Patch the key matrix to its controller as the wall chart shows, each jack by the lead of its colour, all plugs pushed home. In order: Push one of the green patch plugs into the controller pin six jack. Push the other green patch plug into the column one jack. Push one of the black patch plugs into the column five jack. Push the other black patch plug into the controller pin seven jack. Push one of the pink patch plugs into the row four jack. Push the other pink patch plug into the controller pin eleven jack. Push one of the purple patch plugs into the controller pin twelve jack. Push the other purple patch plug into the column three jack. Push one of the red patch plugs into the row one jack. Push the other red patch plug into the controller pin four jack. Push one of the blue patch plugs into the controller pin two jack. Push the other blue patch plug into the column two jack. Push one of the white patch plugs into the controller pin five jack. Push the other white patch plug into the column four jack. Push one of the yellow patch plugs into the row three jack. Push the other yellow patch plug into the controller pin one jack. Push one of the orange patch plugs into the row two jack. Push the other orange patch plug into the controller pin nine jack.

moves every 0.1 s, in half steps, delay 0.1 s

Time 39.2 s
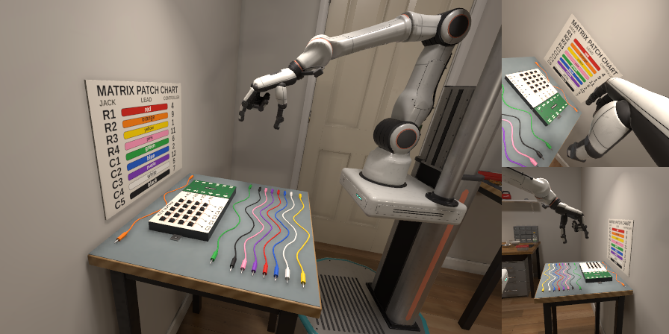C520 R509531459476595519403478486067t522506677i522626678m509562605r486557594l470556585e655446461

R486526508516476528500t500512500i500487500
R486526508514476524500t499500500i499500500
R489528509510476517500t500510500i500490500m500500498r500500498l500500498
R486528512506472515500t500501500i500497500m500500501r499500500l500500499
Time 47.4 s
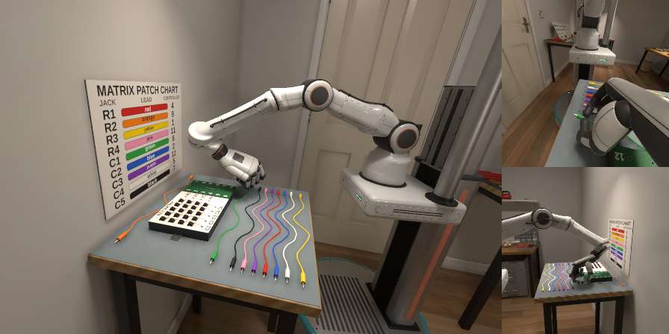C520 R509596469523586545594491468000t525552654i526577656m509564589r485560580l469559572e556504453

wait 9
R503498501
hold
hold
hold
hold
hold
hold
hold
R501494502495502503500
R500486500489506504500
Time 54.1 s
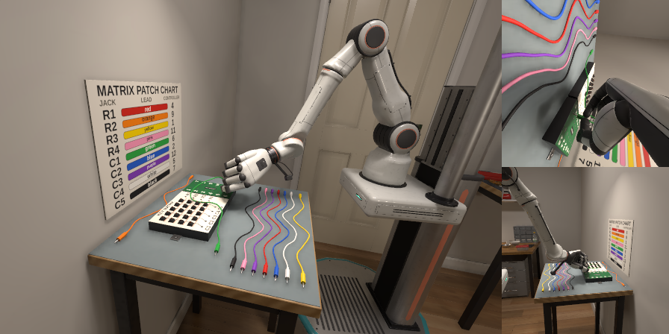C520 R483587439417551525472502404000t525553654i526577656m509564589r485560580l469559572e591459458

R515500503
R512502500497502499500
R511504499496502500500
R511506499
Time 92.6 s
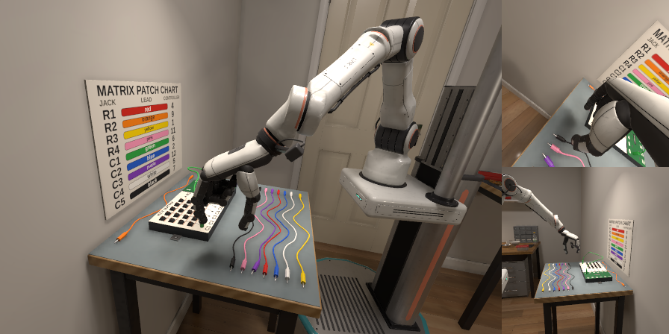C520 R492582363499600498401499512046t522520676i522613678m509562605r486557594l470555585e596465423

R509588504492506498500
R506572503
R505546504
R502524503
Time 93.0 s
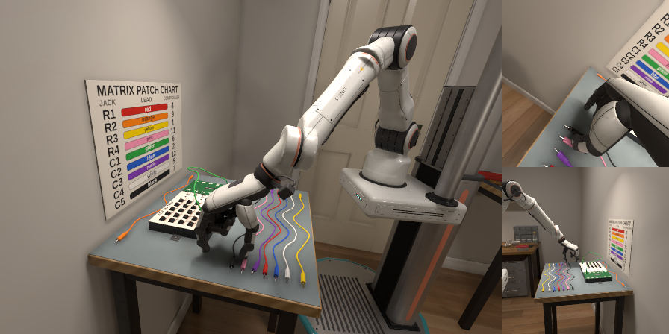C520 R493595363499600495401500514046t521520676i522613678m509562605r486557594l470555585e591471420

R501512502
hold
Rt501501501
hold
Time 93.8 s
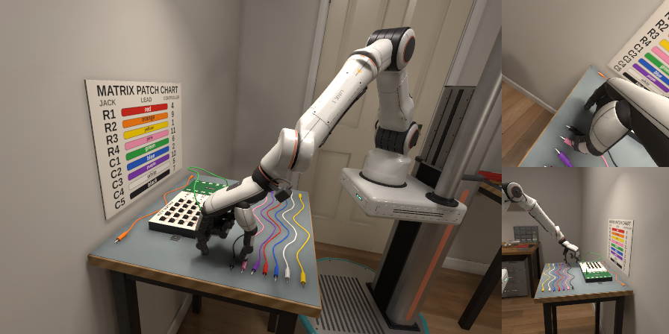C520 R491595363501600494401502514049t519517677i522613678m509562605r486557594l470555585e590472420

R487520501500502504500t504504500
R485526502
R483528503
R475514505t500501499
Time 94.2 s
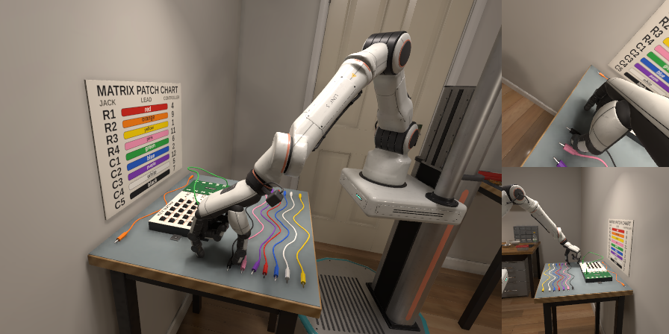C520 R488597363499600494401500515043t523520677i521608677m509562605r486557594l470555585e588474419

R465514508t499501500i500506501
R463514512i500507501
R466512512i499509501
R478508510t500505500i499510501
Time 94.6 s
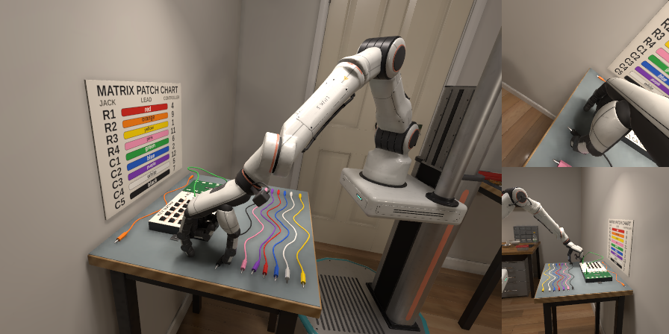C520 R480597364499600494401500515046t522518677i522608678m509562605r486557594l470555585e584478419

R495502507502502499500i499511500
R519498505502506499500i499510500
R541496504500510500500i499507500
R545496502500510500500i500501500
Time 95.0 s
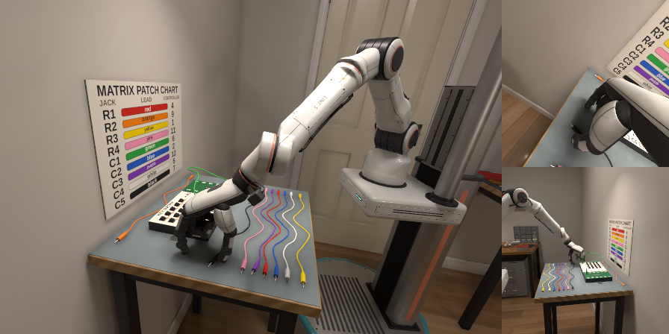C520 R484597364498600494402500520047t522522677i521619678m509562605r486557594l470555585e586476419

R537496500502508499500t500507499i501489500m500500498r500500498l500501498
R519498501t501516498i502479499m500499495r500500496l500500496
R508498502t501525495i502472496r500500496l501500496
Rt499491501i499505500m500500502r500500502l500500502
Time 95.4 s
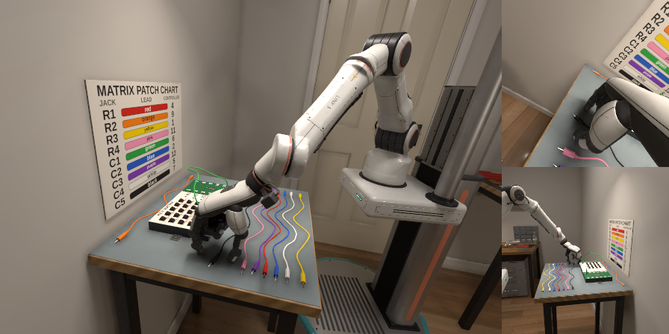C520 R488597364499600495403500523015t523541674i523595676m509561601r486557590l470555581e588474418

Rt499482502m500500503l500500503
Rm500500503
Rm500500502l500500501
hold
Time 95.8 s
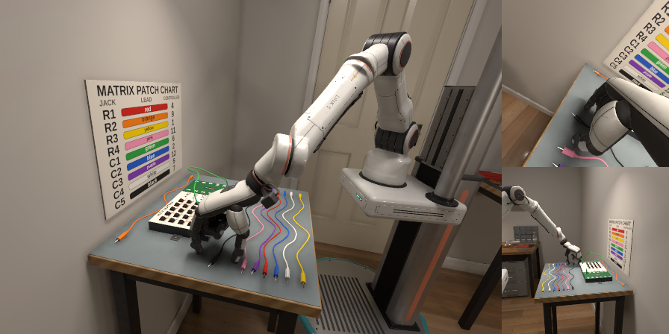C520 R488597364499600495403500523045t522520677i521612678m509561605r486557594l470555584e588474418

R502498499
hold
hold
hold
R502500503490504503500t500503496i500495490
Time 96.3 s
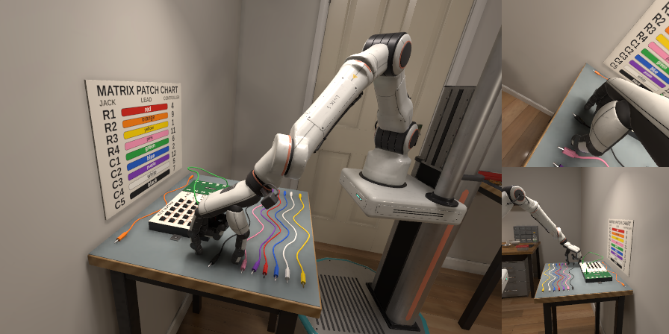C520 R488597364499600495403500523046t522520677i521613678m509561606r486557594l469555585e588475418

R503502505481508504500t501509488i502489480
R504504507474512507500t501511479i502490481
R503506505469514510500t500506485i502491489
R504508507471514509500t500502491i501490497
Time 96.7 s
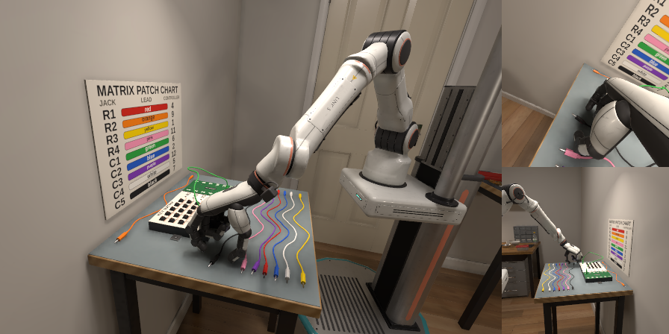C520 R488599364492597478405500531027t523532658i523599657m509561606r486557594l469555585e589472421

R504508507473514508500t501506497i501489500
R505506504474514510500t502511498i501495500
R505506504475512509500i501495500
R504506503478510510500
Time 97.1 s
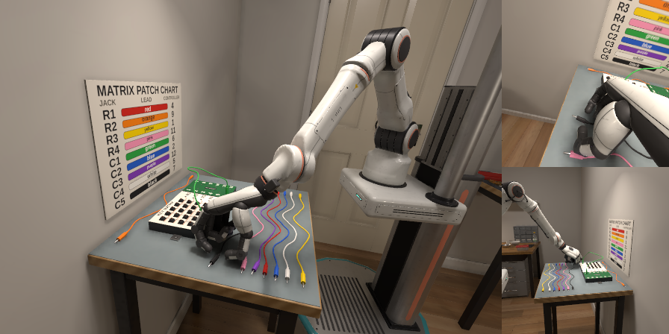C520 R488600364484591462408500539015t524539655i525591657m509561606r486557594l469555585e589471423

R504510503485506506500t500497500i500499500
R503514501492504502500t500503498i501493497m500500498r500500498l501500498
R501512502t500499500i500499500m500501500r499500500l501500500
R501508502t500505500
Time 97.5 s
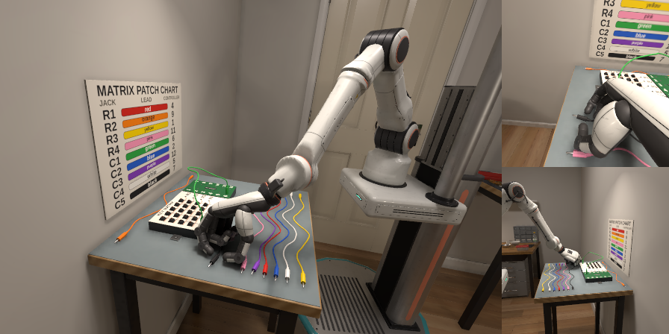C520 R488603363479587455410500543009t524542654i526585655m509561604r486557593l470555583e588472422

Rt500505499i500497499m500501500r499500500
R500502504t501510497i501491496m500500496r500500496l500500496
Rl501501496
Rt499499502i499505502m500500503r500500501l500500501
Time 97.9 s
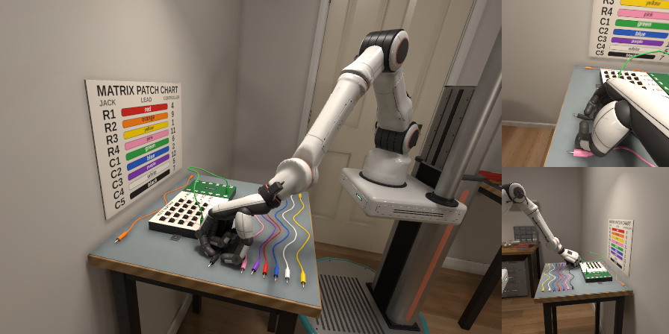C520 R488603363479587455410500543000t525549652i526580654m509561602r486557591l470556582e588472422

Rt499495504m500500503r500500503l500500503
Rt498493504i498508503m500500503r500500503
Rt499502502i500498502m500501502
R501504502t499505501l501500501
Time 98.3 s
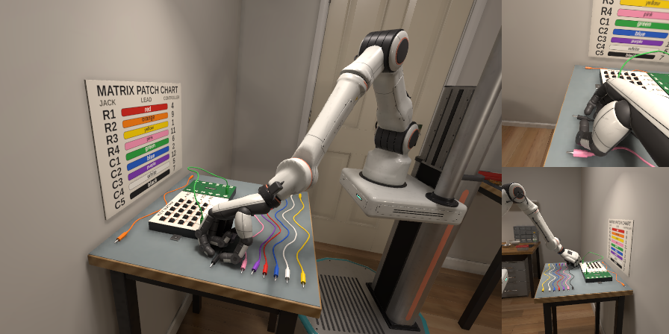C520 R488603363479587455410500543003t525548654i525586656m509560604r486557593l469556584e588472422

R501506502
Rt499504500i500495500
Rt499503500i500495500
Ri500495500
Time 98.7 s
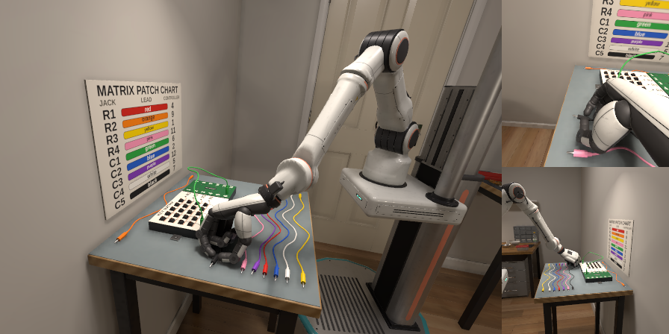C520 R488603363478587455410500543000t525553655i526581657m509561604r486557594l470556585e588472422

Rt500505497i501494497m500501500r500500499l500500499
Rt501514492i503486491m500501497r500500496l500500496
Rt503522487i505479486m500500495l501500496
R500500504m500500495r500500496l501501496
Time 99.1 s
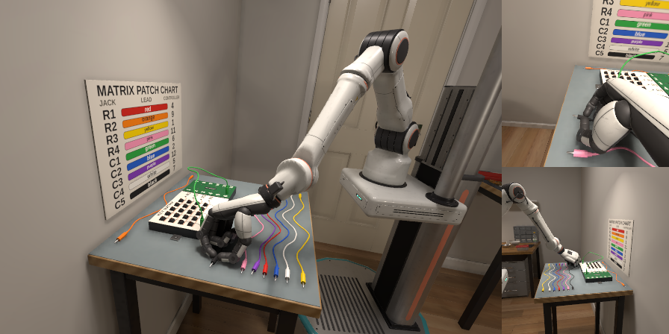C520 R488603363479587455410500543000t526554654i526578655m509561601r486557590l470556581e588472422

R502490503t502523487i504479487m500500495r500500496l501501496
R501476502m500500496r500501496
R500466500t502520489i504482489m500500496r500501496l501501497
R501468502t501516492i502486493m500500496r500501496l500501497
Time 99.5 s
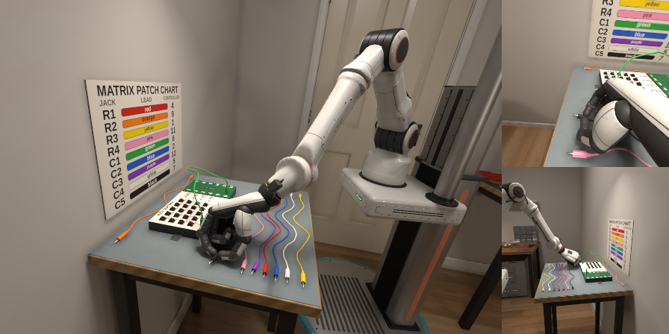C520 R487600363479587455410500543000t526554654i527578656m509561596r486557586l470557578e589470423

R503476501t501511494i502490495m500500496r500501496l500501497
Rt501510495i502491496m500500496r500501496l500501497
Rm500501497r500501497l500501497
hold
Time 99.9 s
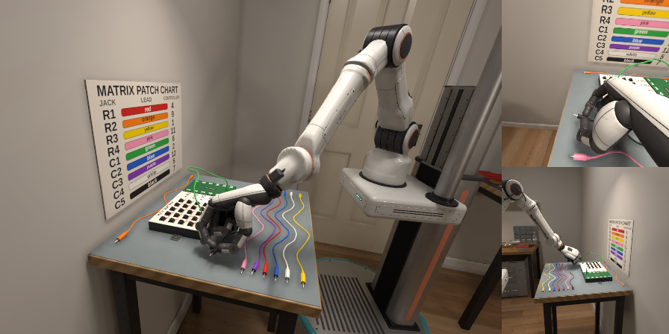C520 R488596363479587455410500543000t525554654i527578656m510561591r486558581l469558574e591469424

Rm500502498r499502498l500501499
hold
hold
R501488506504496503500
R500476512508490507500
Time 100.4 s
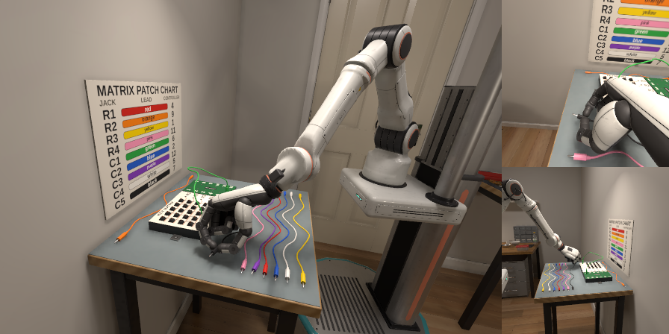C520 R487596364479587456409499542000t525554654i527578656m509564588r486560579l469560572e591468424

R497460520513484511500
R497450527519480514500t501511494i501490495r500501500
R495440532526474518500t502514492i502487493
R494434535527470519500t502516491i502485491
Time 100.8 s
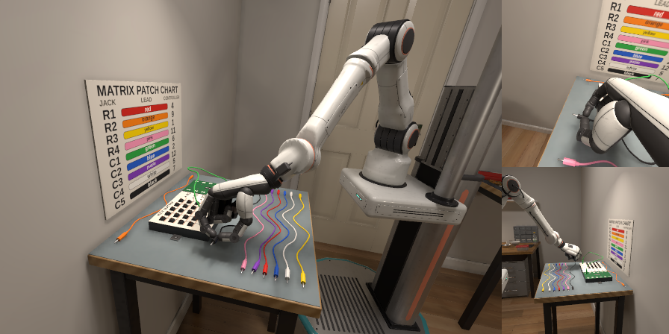C520 R486588368476590463405487529000t525554654i527578656m509564588r486560579l469560572e595463429

R494436538528472521500t503519490i503483490
R495444537530474520500t503521488i503481489
R495450532529474518500t503523486i504479487
R495452532529474518500
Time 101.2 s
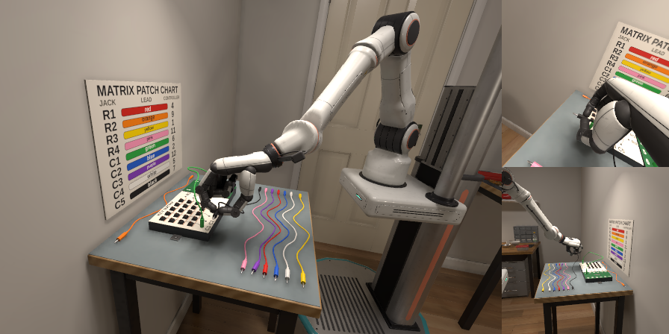C520 R484574378467592480406467500000t525554654i526578656m509564588r486561580l469560572e601457436

R495456532529476518500i504479487
R497460531528478517500t503523486
R497464531528480517500
R497468531527480515500
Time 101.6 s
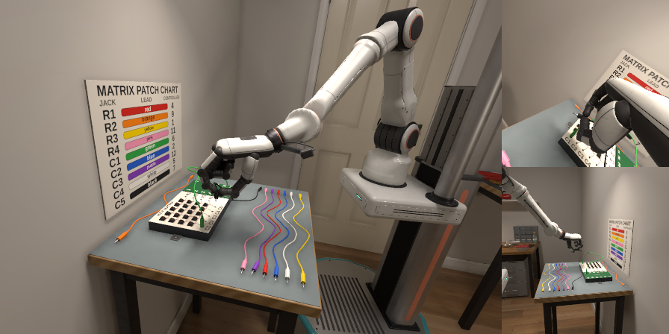C520 R483565384459591493412458478000t526555654i527578656m509564588r486561580l469560572e606454441

R496472530527480515500
R496474530527480515500
R498478529527480515500
R496478530528482517500
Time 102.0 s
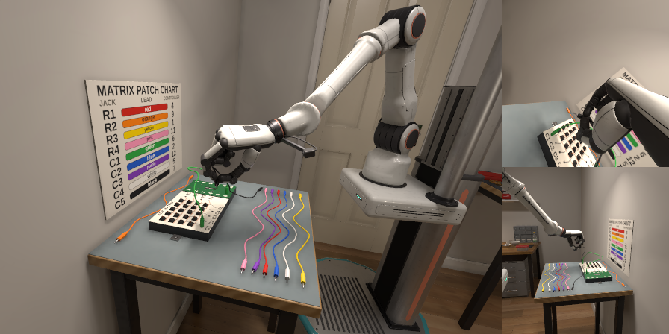C520 R481560391448586505422456455000t526555654i527578656m509564588r486561580l469560572e609452444

R497482531528482514500
R497484531530480513500
R497484531531480515500
R498488533531482515500
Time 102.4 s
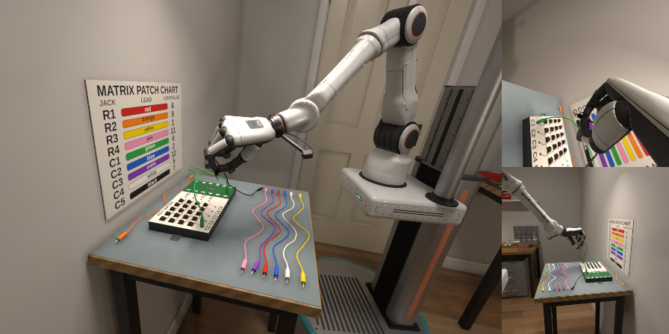C520 R479555399436575516437461433000t526555654i527578656m509564588r486561580l469560572e611450447

R496492534533480514500
R495494537535480513500
R496498539536480512500
R498502538537478514500
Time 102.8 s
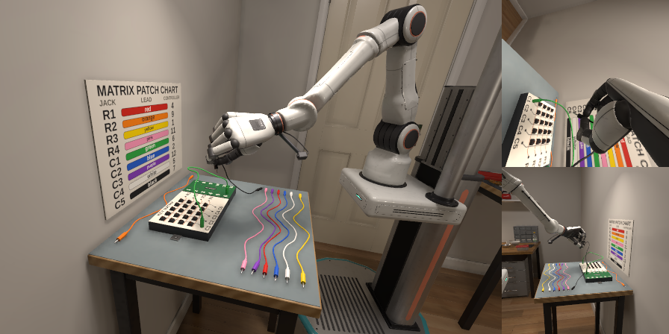C520 R478553407426562525452477415000t526555654i527578656m509564588r486561580l469560572e611450450

R496512534535478513500
R497520531529482511500
R498532524522488506500
R500540516514492504500
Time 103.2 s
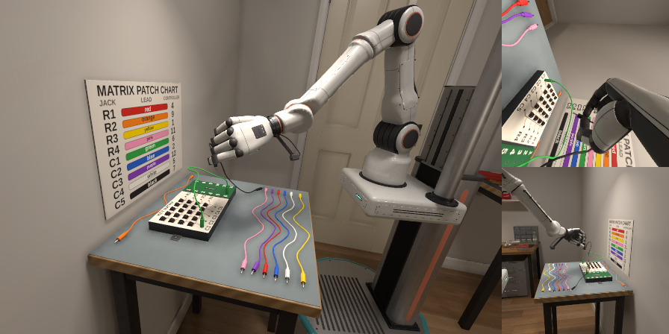C520 R476556413418551527465492407000t526555654i527578656m509564588r486561580l469560572e608451451

R500550509t503520489i503483490m500501500r500501499
R502554503t502515491i502487492m500501498r499502498l500501498
R503554501500500500500t502511494i501491495
R503554501t502510495i502492496m500500499l500500499
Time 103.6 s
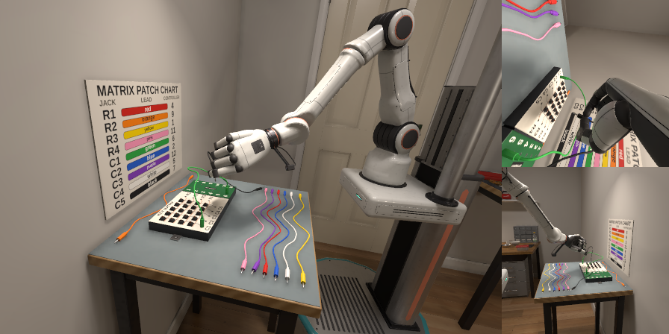C520 R476569414417549527468496405000t526554654i526578656m509565587r485562578l468561571e600455448

R503554501m500500501l501499501
R504554503r500499501
R504548503
R502540503
